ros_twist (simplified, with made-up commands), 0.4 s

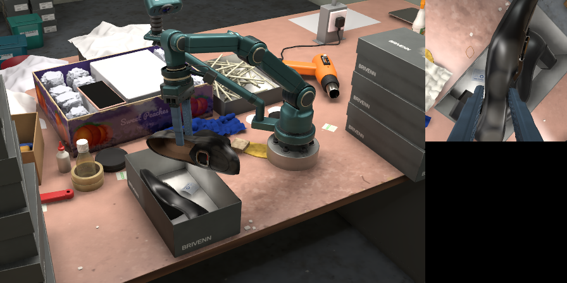R 264 -233 185, 13 13 -98, 98 -15 11, 34. Camera 1236 119 850, -80 -23 -55, -28 96 1

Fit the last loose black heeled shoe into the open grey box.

twist: {linear: {x: -0.002, y: -0.007, z: -0.012}, angular: {x: 0.01, y: 0.01, z: -0.09}}
gripper: {position: 0.001}
